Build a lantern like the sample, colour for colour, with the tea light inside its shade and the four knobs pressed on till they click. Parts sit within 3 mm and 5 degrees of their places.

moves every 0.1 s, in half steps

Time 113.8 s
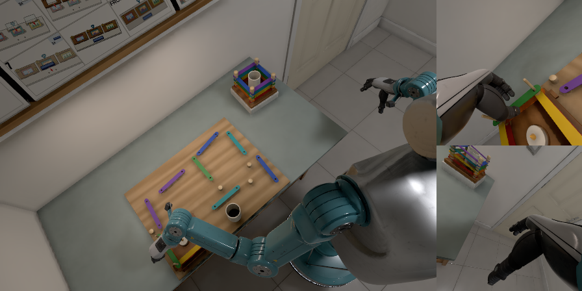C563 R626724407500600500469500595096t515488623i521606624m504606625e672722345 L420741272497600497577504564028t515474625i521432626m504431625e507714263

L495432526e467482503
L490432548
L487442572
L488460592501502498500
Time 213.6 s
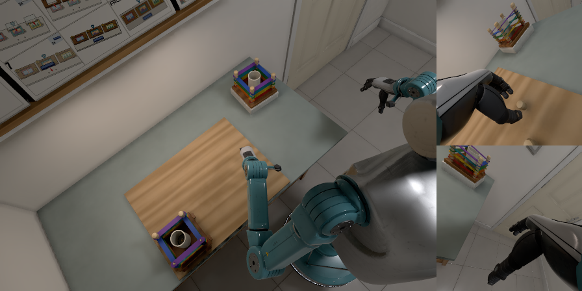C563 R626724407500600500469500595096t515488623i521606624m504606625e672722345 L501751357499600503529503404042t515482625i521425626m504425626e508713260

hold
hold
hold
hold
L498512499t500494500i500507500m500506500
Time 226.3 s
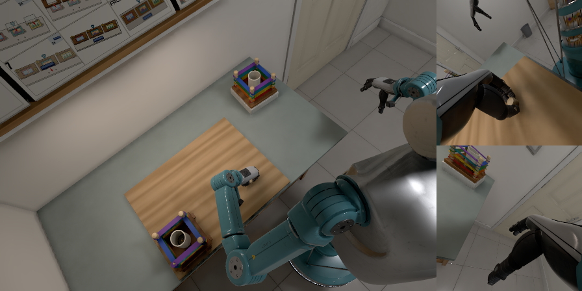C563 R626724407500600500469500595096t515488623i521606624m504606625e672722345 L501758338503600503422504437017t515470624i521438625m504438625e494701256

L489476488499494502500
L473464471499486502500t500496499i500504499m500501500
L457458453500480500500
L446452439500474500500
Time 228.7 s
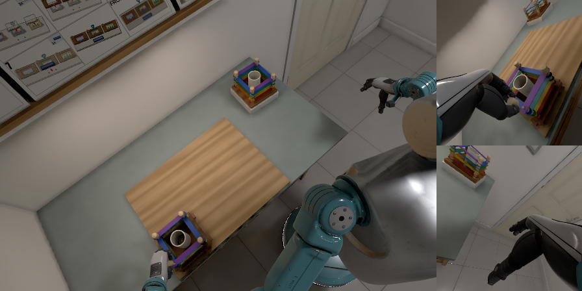C563 R626724407500600500469500595096t515488623i521606624m504606625e672722345 L430725259500600504528504404016t514470624i521439625m504439625e504684230

hold
hold
hold
hold
L503516499
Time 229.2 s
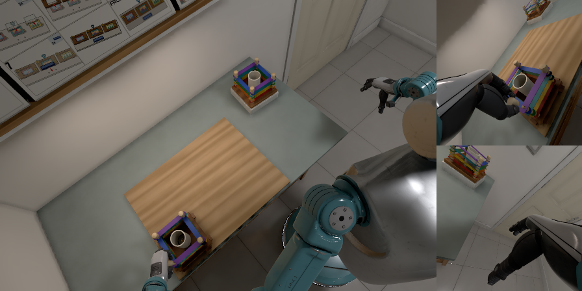C563 R626724407500600500469500595096t515488623i521606624m504606625e672722345 L430725259499600503529503404016t514470624i521439625m504439625e504684230

L506532499
L504530498
L503520499
L500512500
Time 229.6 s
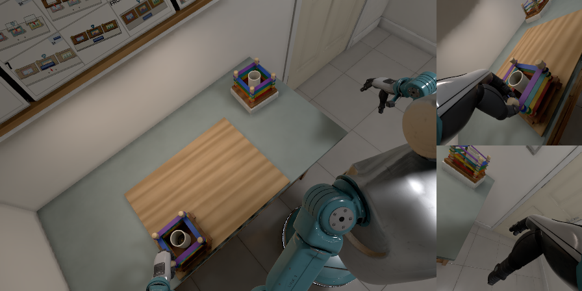C563 R626724407500600500469500595096t515488623i521606624m504606625e672722345 L431730259499600503528503404016t514470624i521439625m504439625e505686230

L500510500
L500510500
L500510500
L500506500
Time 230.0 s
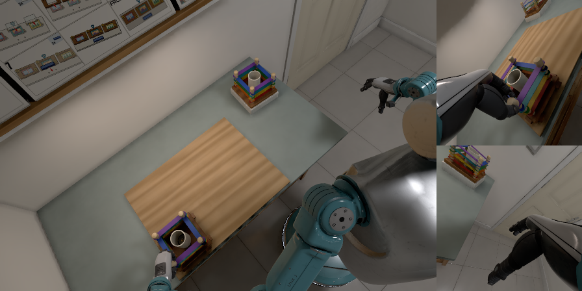C563 R626724407500600500469500595096t515488623i521606624m504606625e672722345 L430733259499600503529503404016t514470624i521439625m504439625e505687231

hold
hold
Li500501500
Lt500499500
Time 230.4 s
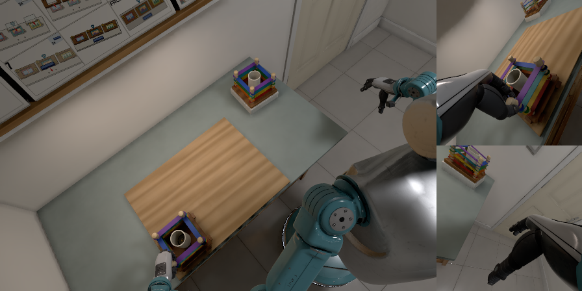C563 R626724407500600500469500595096t515488623i521606624m504606625e672722345 L431733259499600503529503404015t514469624i521439625m504439625e505687231

Lt500501500i500499500m500499500
Lt500502500i500499500m500498500
Lt500502500i500498500m500497500
Lt500503500i500497500m500497500
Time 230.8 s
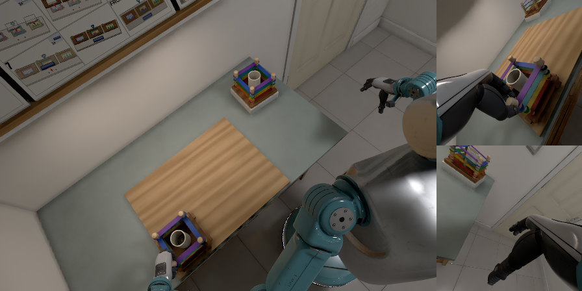C563 R626724407500600500469500595096t515488623i521606624m504606625e672722345 L431733259499600503529503404018t514471624i521438625m504437625e505687231

Li500496500m500497500
hold
Lt501501500i500498500m500498500
hold
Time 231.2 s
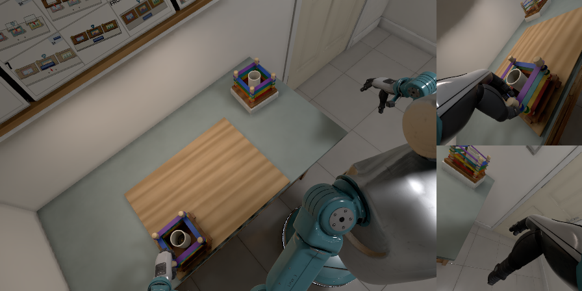C563 R626724407500600500469500595096t515488623i521606624m504606625e672722345 L431733259499600503529503404024t515473624i521434625m504433625e505687231

L500496500
L500490500502500501500
L500486500
L500490500
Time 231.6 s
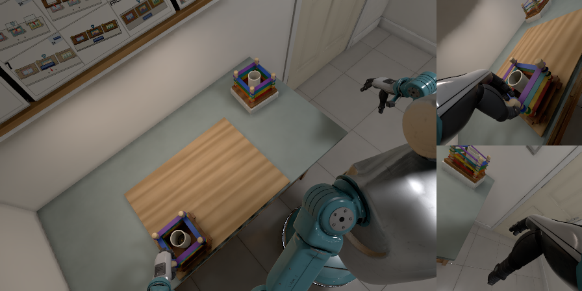C563 R626724407500600500469500595096t515488623i521606624m504606625e672722345 L431731259499600504528504404025t515473624i521434625m504433625e505687231

hold
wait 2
Lt500495500i500505500m500505500
hold
Lt500495500i500505500m500505500
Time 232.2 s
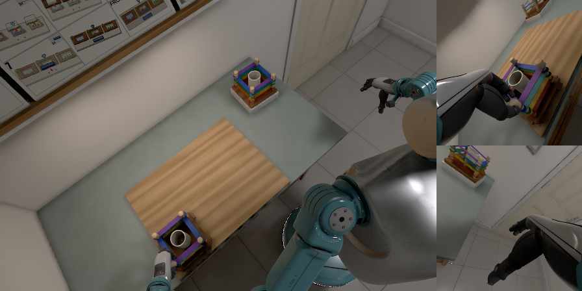C563 R626724407500600500469500595096t515488623i521606624m504606625e672722345 L430731259499600504528504404018t515470624i521437625m504437625e505686230

Lt500496500i500505500m500505500
Lt500501500i500503500m500502500
Lt500497499i500502499
Lt501492498i500504498m501500499
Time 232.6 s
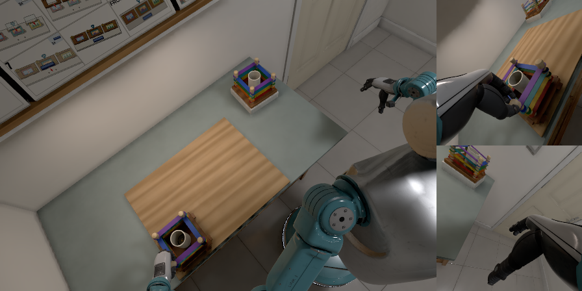C563 R626724407500600500469500595096t515488623i521606624m504606625e672722345 L430730259499600504528504404014t515469624i521440626m504440625e505686230

Lt501490497i500505498m501501499
L498502499t501490497i500506498m500502499
L500504500m500503499
L500506500t501492498
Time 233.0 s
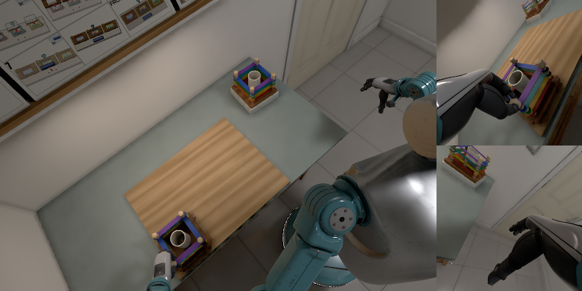C563 R626724407500600500469500595096t515488623i521606624m504606625e672722345 L430731259499600504528504404011t515466624i522440625m504440625e505686231

L500508500i499507498
Lt501490497
Lt501488496i499508497
hold
hold
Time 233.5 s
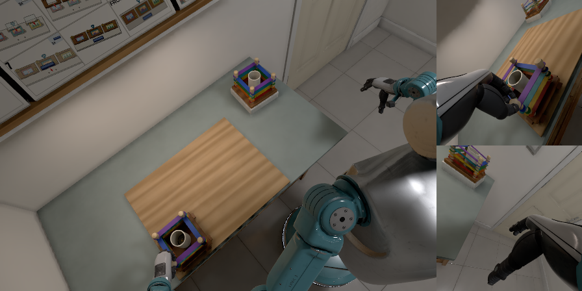C563 R626724407500600500469500595096t515488623i521606624m504606625e672722345 L431731259499600504529504404011t515467624i521441625m504441624e505687231

L498492499t501494498i500504499m500501499
L500476500t500500501i500500501m500500501
L505452503t500502500i500499500m500499500e505478484
L518438505t500505500i500495500m500496500
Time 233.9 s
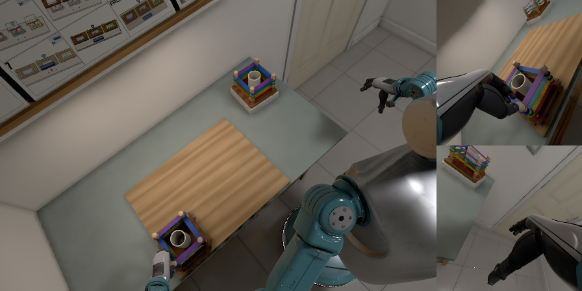C563 R626723407500600500469500595096t515488623i521606624m504606625e672722345 L431724259499600504529504404012t515467624i521441625m504440625e505684229

L540436509t500510500i500489500m500490500e528498482
L556444512t500515501i500485501m500485501e539518487
L560462515t500515501i500484501m500484501
L555478511
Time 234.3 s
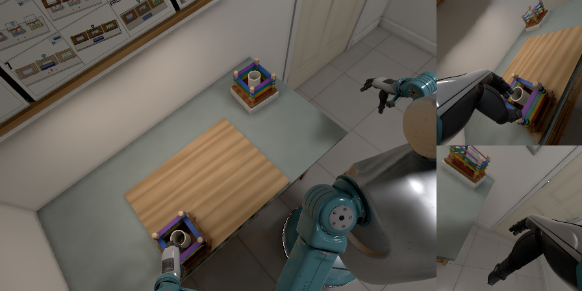C563 R626724407500600500469500595096t515488623i521606624m504606625e672722345 L443714262498600503529504404044t515482625i521424626m504423626e513686225

L540490509
L525496506
hold
hold
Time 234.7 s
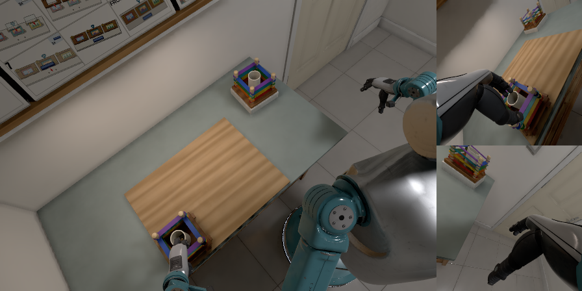C563 R626724407500600500469500595096t515488623i521606624m504606625e672722345 L447713263499600504529504404050t515485625i522421626m504421626e517687224

L500500500
hold
hold
hold
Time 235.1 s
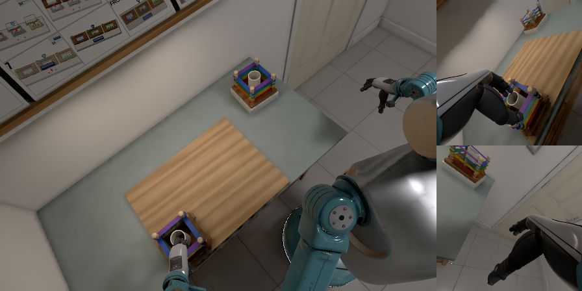C563 R626724407500600500469500595096t515488623i521606624m504606625e672722345 L447713263499600504528504404050t515485625i522421626m504421626e517687224

hold
hold
hold
hold
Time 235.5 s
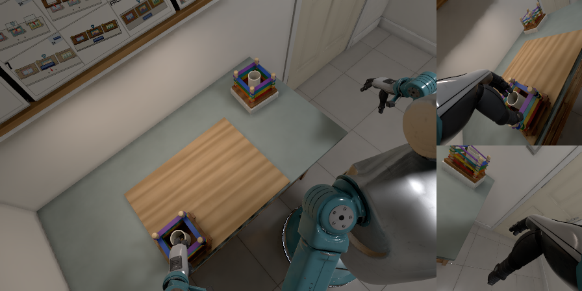C563 R626724407500600500469500595096t515488623i521606624m504606625e672722345 L447713263499600504528504404050t515485625i522421626m504421626e517687224

done
